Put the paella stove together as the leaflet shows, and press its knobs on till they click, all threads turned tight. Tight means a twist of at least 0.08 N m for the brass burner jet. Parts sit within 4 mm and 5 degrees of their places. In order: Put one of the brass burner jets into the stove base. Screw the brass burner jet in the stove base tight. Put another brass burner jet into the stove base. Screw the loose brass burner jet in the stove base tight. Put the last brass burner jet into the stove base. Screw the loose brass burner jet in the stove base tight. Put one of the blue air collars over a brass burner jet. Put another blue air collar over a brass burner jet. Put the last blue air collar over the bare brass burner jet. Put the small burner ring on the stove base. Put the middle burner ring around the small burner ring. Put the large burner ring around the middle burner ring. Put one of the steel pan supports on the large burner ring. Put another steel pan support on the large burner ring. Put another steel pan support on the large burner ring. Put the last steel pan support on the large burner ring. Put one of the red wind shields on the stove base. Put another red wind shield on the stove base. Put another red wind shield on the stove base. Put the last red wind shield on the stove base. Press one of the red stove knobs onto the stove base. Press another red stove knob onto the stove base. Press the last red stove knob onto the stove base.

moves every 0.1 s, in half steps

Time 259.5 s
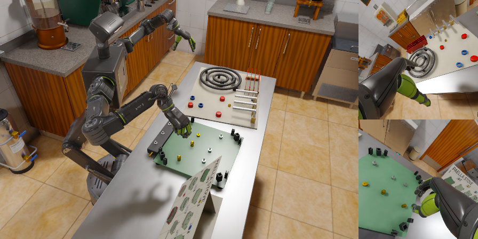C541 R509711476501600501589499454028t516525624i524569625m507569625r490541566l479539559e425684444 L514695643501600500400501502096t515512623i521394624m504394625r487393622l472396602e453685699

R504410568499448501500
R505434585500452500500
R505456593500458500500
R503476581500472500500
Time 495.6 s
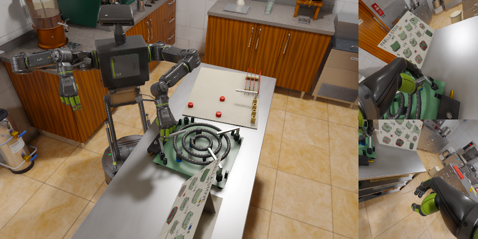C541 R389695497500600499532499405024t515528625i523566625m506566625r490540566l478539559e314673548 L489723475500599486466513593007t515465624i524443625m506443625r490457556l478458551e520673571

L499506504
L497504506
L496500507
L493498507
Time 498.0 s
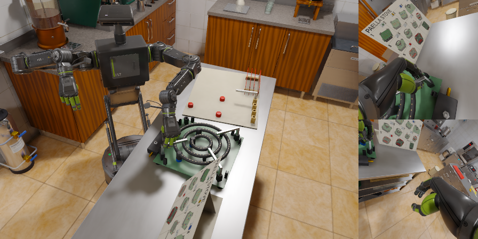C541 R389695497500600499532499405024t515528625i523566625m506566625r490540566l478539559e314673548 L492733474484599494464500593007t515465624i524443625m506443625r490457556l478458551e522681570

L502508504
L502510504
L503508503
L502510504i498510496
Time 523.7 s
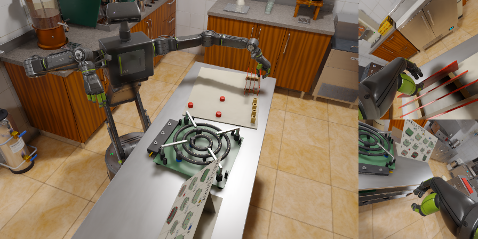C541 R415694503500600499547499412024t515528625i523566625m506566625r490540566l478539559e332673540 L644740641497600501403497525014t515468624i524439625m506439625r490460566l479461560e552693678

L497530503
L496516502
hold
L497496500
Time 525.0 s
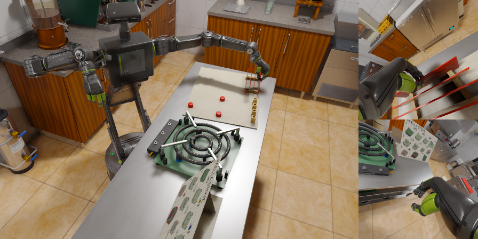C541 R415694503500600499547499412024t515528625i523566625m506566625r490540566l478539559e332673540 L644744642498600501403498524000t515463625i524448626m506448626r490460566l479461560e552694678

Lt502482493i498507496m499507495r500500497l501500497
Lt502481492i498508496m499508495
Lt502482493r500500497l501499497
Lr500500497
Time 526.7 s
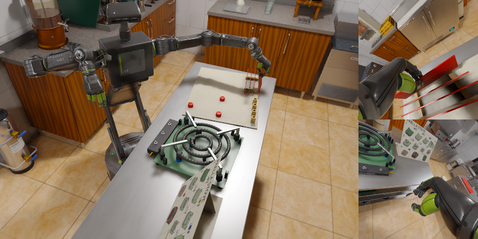C541 R415694503500600499547499412024t515528625i523566625m506566625r490540566l478539559e332673540 L644735642498600501403498524000t515461624i523448625m506448625r490457555l478458551e552692678

L497434500
L496444502
L496464502
L497482500
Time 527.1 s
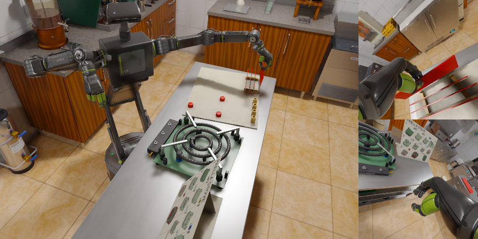C541 R415694503500600499547499412024t515528625i523566625m506566625r490540566l478539559e332673540 L644725642498600501403498524000t515461624i523448625m506448625r490457555l478458551e553690676

hold
hold
L496496502
B503498496
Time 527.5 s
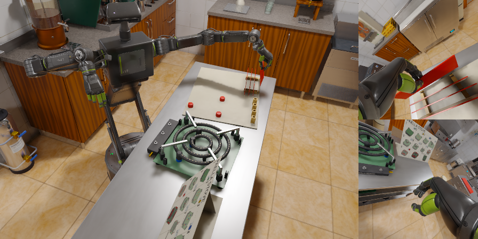C541 R415694503500600499547499412024t515528625i523566625m506566625r490540566l478539559e332673540 L644724641498600501403498524000t515461624i523448625m506448625r490457555l478458551e553690676

B510491484
B520482466
B530473450
L493492482503502500500 B537466439
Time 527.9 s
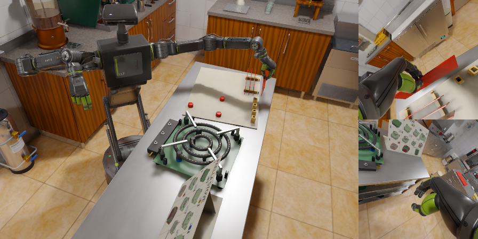C541 R397694493500600498537498407024t515528625i523566625m506566625r490540566l478539559e321674539 L640724605498600500406498535000t515461624i523448625m506448625r490457555l478458551e553690654

B540462435
Lt501483493m500508495 B539463435
B535467440
B528473451
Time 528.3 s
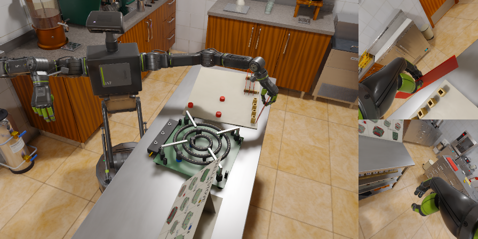C541 R364695477500600499518499402024t515528625i523566625m506566625r490540566l478539559e299674539 L623724542498600502415497553000t515461623i523448625m507448625r490457555l478458551e548690607

B520481467
B510491484
hold
hold
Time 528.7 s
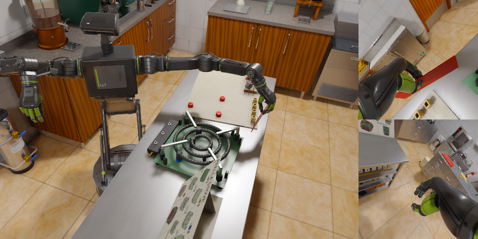C541 R356694477500600499514499401024t515528625i523566625m506566625r490540566l478539559e291673540 L618724530498600502417498556000t515461623i523448625m507448625r490457555l478458551e544690593

hold
hold
hold
hold
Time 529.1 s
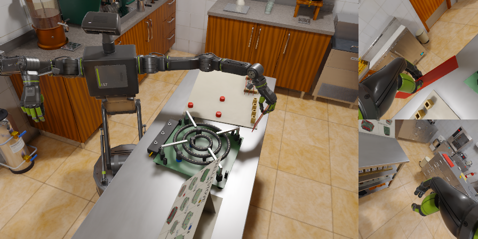C541 R356695476500600499514499401024t515528625i523566625m506566625r490540566l478539559e291673540 L619724529498600502417497556000t515461623i523448625m507448625r490457555l478458551e545690592

hold
hold
R499498504 L484496485
L465496458500498500500
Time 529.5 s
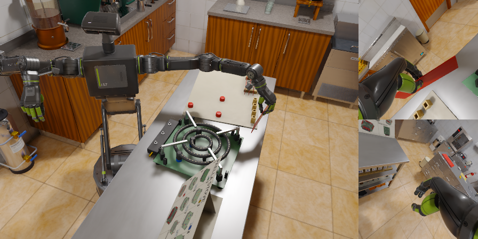C541 R357694477500600499514499401024t515528625i523566625m506566625r490540566l478539559e291673540 L617724527498600502417497556000t515461623i523448625m507448625r490457555l478458551e545690592

L446494432499496499500
L433494419499492499500
L427494411499492499500
L427496408499492499500
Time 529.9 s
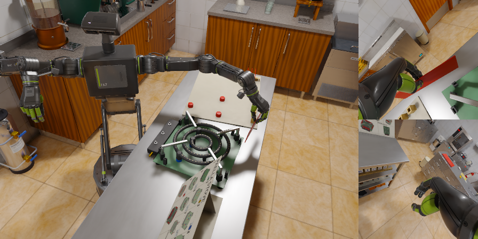C541 R356695476500600499514499401024t515528625i523566625m506566625r490540566l478539559e291674540 L603724509499600500414499552000t515461623i523448625m507448625r490457555l478458551e544689587

L427496408500490500500
L426494407499490499500
L423494407499490499500e480478434
L426494410500490497500
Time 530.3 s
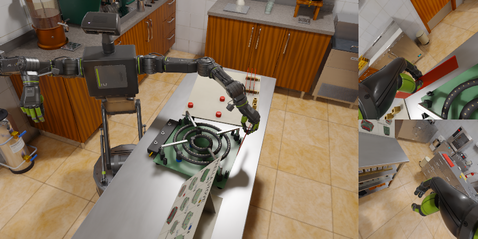C541 R356695476500600499514499401024t515528625i523566625m506566625r490540566l478539559e291674540 L588724488500600500411500545000t515461623i523448625m507448625r490457555l478458551e541685574

L430492414499492499500
L436498422500494500500
L456510447
L475520474499498499500
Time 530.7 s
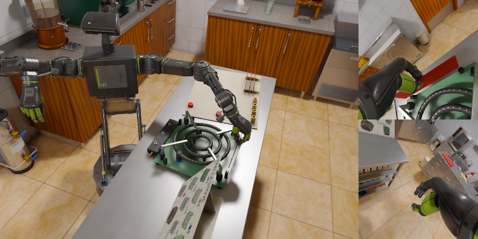C541 R356695476500600499514499401024t515528625i523566625m506566625r490540566l478539559e291674540 L576726473500600500409500542000t515461623i523448625m507448625r490457555l478458551e535683559

L493514496
hold
L500496503
hold
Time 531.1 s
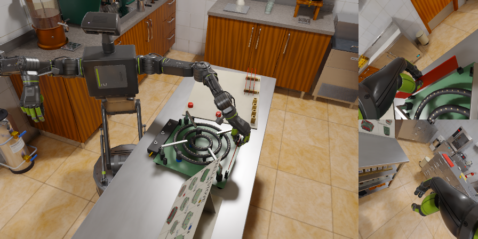C541 R356695477500600499514499401024t515528625i523566625m506566625r490540566l478539559e291674540 L576727473501600499409501541000t515461623i523448625m507448625r490457555l478458551e535684559

hold
hold
hold
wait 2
Li499507497
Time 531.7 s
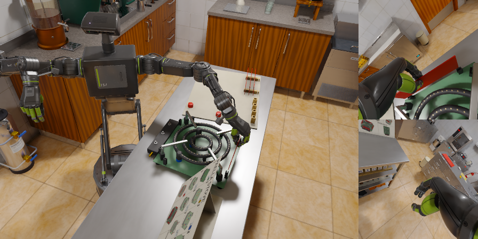C541 R356695476500600499514499401024t515528625i523566625m506566625r490540566l478539559e291674540 L576727473501600499409501541000t515461623i523448625m507448625r490457555l478458551e535684559

L500496503
hold
hold
hold
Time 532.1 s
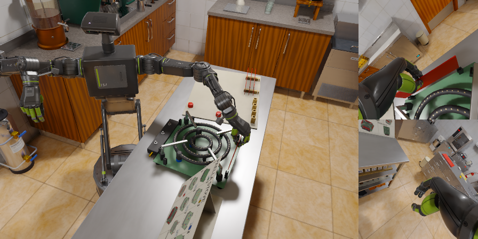C541 R356695476500600499514499401024t515528625i523566625m506566625r490540566l478539559e291674540 L576727473501600499409501541000t515461623i524448625m507448625r490457555l478458551e535684559

L489506503500502492500
L482514505500504486500
L485512505501504490500
L494506503
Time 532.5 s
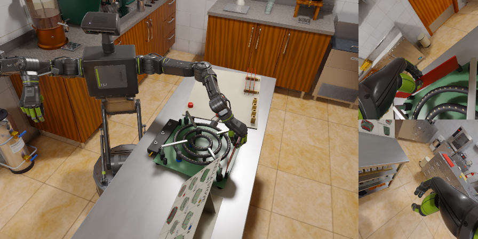C541 R356695476500600499514499401024t515528625i523566625m506566625r490540566l478539559e291674540 L574730473508600500410507543000t515461623i524448625m507448625r490457555l478458551e536685561

R499498501 L500502500
L503500500500498500500
L503498500
L501500499
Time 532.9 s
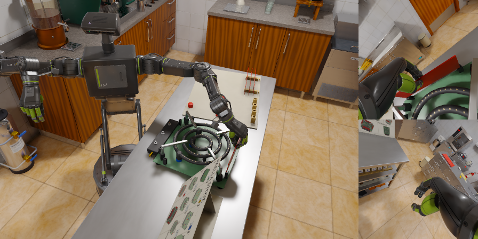C541 R356695476500600499514499401024t515528625i523566625m506566625r490540566l478539559e291674540 L575731473507600500410507542000t515460623i524448625m507448625r490457555l478458551e536685560

L497502497
L494504497
L494506497
L494506497
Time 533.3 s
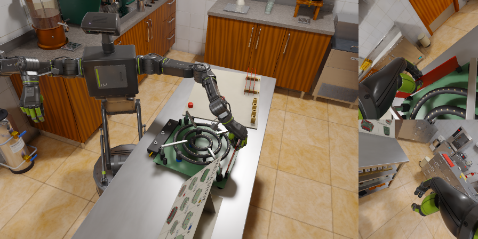C541 R356695476500600499514499401024t515528625i523566625m506566625r490540566l478539559e291674540 L575733472508600500410507542000t515460623i524448625m507448625r490457555l478458551e536686559

hold
L497498500
hold
hold
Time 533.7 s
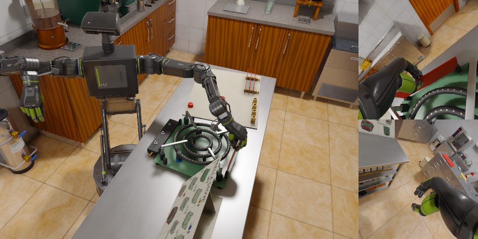C541 R356695476500600499514499401024t515528625i523566625m506566625r490540566l478539559e291674540 L575733472508600500410507542000t515460623i524448625m507448625r490457555l478458551e535686559

hold
L497498500499500499500
L494498500496500499500
L493500502
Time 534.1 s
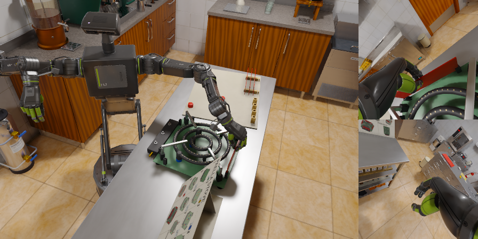C541 R356695476500600499514499401024t515528625i523566625m506566625r490540566l478539559e291674540 L574733472508600498410508542000t515460623i524448625m507448625r490457555l478458551e536686559

L492498503497500500500
L492498503
L493500502e500496503
L496502502497500500500e501498499
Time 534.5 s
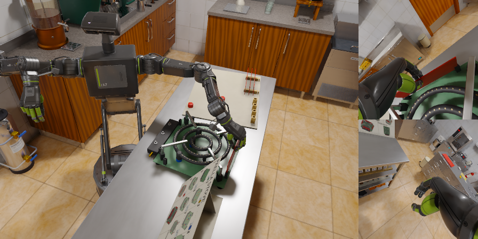C541 R356695476500600499514499401024t515528625i523566625m506566625r490540566l478539559e291673540 L574734472508600498410508542000t514461623i524448625m507448624r490457555l478458551e536686560

L500502500
L503504500496500502500
L501506501493500504500
L500508503493500504500
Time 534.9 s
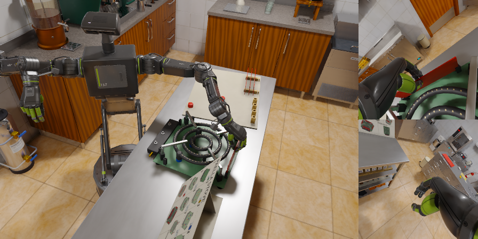C541 R356695476500600499514499401024t515528625i523566625m506566625r490540566l478539559e291673540 L575736473506600494409508541000t514460623i524448625m507448625r490457555l478458551e537687562

L500508503
L499506501
L497506503
L497508503t503483494m499509496
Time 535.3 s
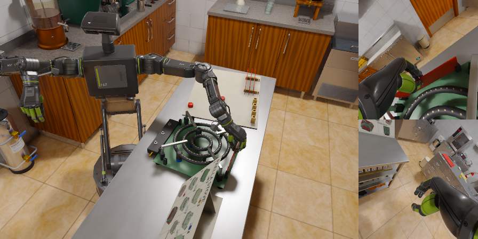C541 R356695476500600499514499401024t515528625i523566625m506566625r490540566l478539559e291673540 L575738473506600493409508541000t515460623i524448625m507448625r490457555l478458551e538688563

L499508501
L499508501
L499508501
L496508502
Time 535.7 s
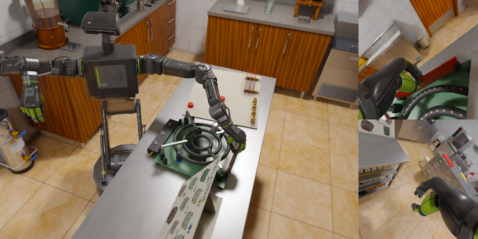C541 R356695476500600499514499401024t515528625i523566625m506566625r490540566l478539559e291673540 L575741473506600493409508541000t515461624i524448625m507448625r490457555l478458551e538689563

L497508500
L499508501
L499512501
L499496501
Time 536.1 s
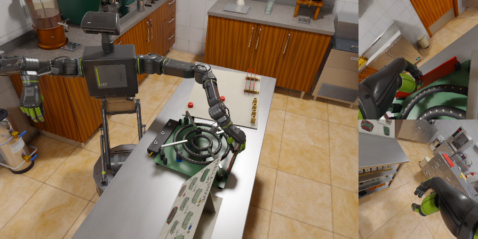C541 R356695477500600499514499401024t515528625i523566625m506566625r490540566l478539559e291673540 L575741473506600493409509541000t515460624i524448625m507448625r490457555l478458551e538690563

hold
L500498500
hold
hold
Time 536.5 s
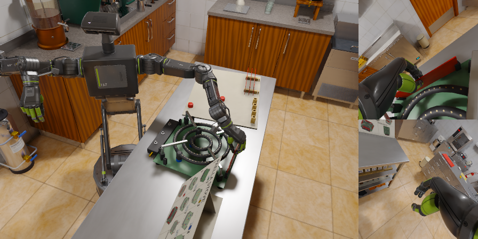C541 R356695476500600499514499401024t515528625i523566625m506566625r490540566l478539559e291673540 L575741473506600493409508541000t515460624i524448625m507448625r490457555l478458551e538689563

hold
Lt501490496i499504499m499506497
Lt500498500i500501500m500501500
L496496502t500502500i500498500m500498500
Lt500504500i500496500m500496500
L499498501t500507500i500491500m500490500r500501501l500501501
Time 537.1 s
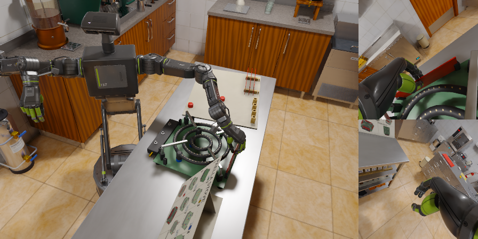C541 R356695476500600499514499401024t515528625i523566625m506566625r490540566l478539559e291673540 L574741473506600493409508541003t515463624i524445625m507445625r490457555l478458551e538689563

Lt500508500i500492500m500491500r500501502
Lt500504500m500494500r500502506l500501504
Lr500501504
L500496503r500502507l501501506
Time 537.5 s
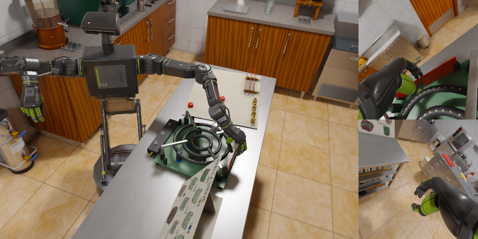C541 R356695476500600499514499401024t515528625i523566625m506566625r490540566l478539559e291673540 L575741473506600493409508541017t515469624i524438625m507437625r490459560l478460554e538689563

L500496503r500501505
Lr500501504l501501504
Ll500500502
Lr500500501
hold
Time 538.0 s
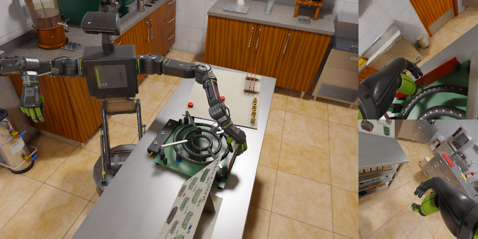C541 R356695476500600499514499401024t515528625i523566625m506566625r490540566l478539559e291673540 L575741473506600493409508541017t515469624i524437625m507437625r490460566l479461559e538689563

L500486503
L500466503
L499440501
L496422502
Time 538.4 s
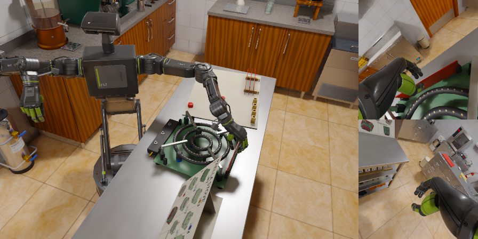C541 R356695476500600499514499401024t515528625i523566625m506566625r490540566l478539559e291673540 L575734473506600493409508541017t515469624i524437625m507437625r490460566l479461559e538688563

L496422502
L499436501
L499458501
hold
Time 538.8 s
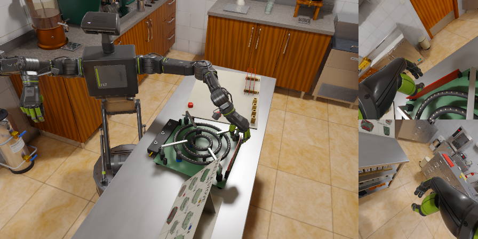C541 R356695476500600499514499401024t515528625i523566625m506566625r490540566l478539559e291673540 L575721473506600493409508541017t515469624i524437625m507437625r490460566l479461559e537684562

hold
L500498503
hold
B499501503
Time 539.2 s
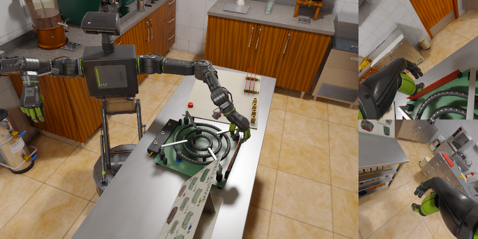C541 R356695476500600499514499401024t515528625i523566625m506566625r490540566l478539559e291673540 L575721473506600493409508541017t515469624i524437625m507437625r490460566l479461559e537684562

B497503514
B495505528
B492507543
B489510555
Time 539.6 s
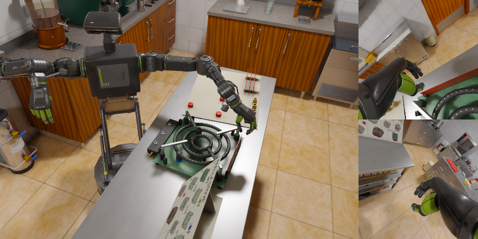C541 R370695474500600499524499403024t515528625i523566625m506566625r490540566l478539559e297674533 L588721492507600494406508532017t515469624i524437625m507437625r490460566l479461559e541684574

B487512564
B485512569
B484512573
B485512572
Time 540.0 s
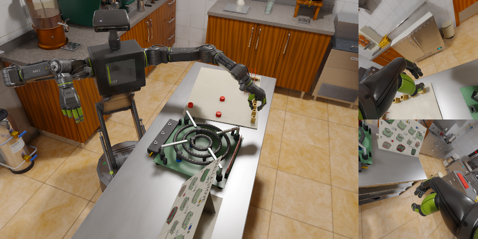C541 R401694477500600499544499410024t515528625i523566625m506566625r490540566l478539559e316673519 L610721540508600495401508512017t515469624i524437625m507437625r490460566l479461559e546684609

B486512570
B487511562
B489510552
B492507540
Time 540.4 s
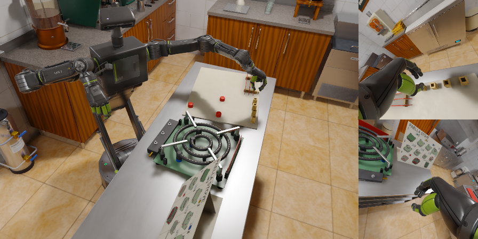C541 R426694483500600499559499419024t515528625i523566625m506566625r490540566l478539559e336673509 L620721582508600497400508494017t515469624i524437625m507437625r490460566l479461559e545684640

B495505527
B498502512
hold
hold
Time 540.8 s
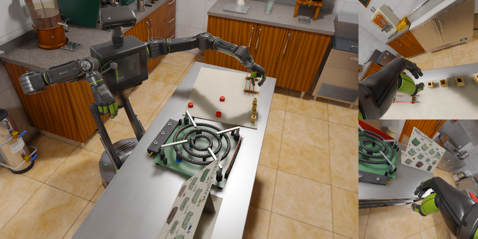C541 R430695484500600499561499421024t515528625i523566625m506566625r490540566l478539559e342674507 L621721589508600497401508491017t515469624i524437625m507437625r490460566l479461559e544684648

hold
hold
hold
hold
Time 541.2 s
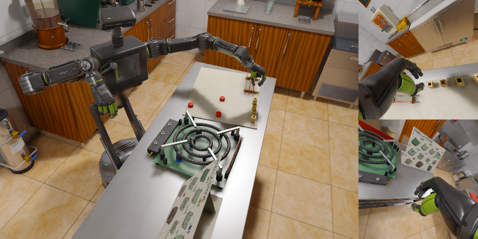C541 R430695484500600499561499421024t515528625i523566625m506566625r490540566l478539559e342673507 L621721590508600497401508491017t515469624i524437625m507437625r490460566l479461559e544684648

hold
hold
L503498525500502500500t500501500
L510498554500506500500t501495499i499502499m499503499
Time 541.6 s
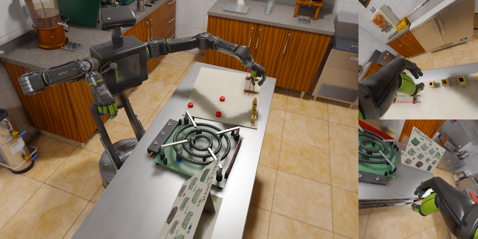C541 R430695484500600499561499421024t515528625i523566625m506566625r490540566l478539559e342673507 L622721593508600497401508492017t515469624i524438625m507437625r490460566l479461559e544684650

L519496584500512500500t501500500i499500500m499500500
L523496606501518499500t501493499i499503500m500503499r500500499l500500499
L528498618503522500500t501488497i499506499m500506498r500500497l500500497
L526502617503524500500t501483494i499509497m500509496l501500497
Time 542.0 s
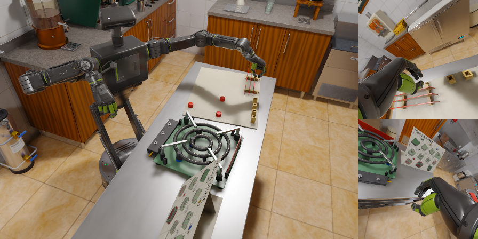C541 R430694485500600499561499421024t515528625i523566625m506566625r490540566l478539559e342673507 L628721616508600498401508506002t516459622i523442624m506442624r490460564l478461558e541687664

L526508617501524499500t499505501i501498500m500498501r500500501l500500501
L525516615501522499500i501495502l500500502
L523536603503520500500t499512504i501495502
L517554580503518500500l500500501
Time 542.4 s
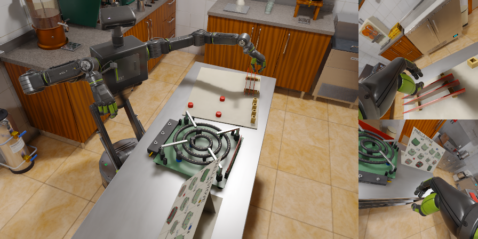C541 R430695484500600499561499421024t515528625i523566625m506566625r490540566l478539559e342673507 L633728639507600498403508522013t515467624i524439625m506439625r490460566l478461559e538691675

L511556549501510499500
L503546523501504499500
L499526507
hold
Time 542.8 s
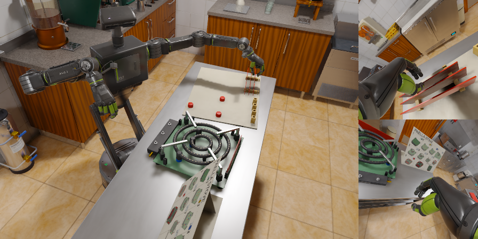C541 R430695484500600499561499421024t515528625i523566625m506566625r490540566l478539559e342673507 L635736644508600499404508525015t515468625i524439625m506439625r490460566l478461559e537694677

hold
hold
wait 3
L496496496
hold
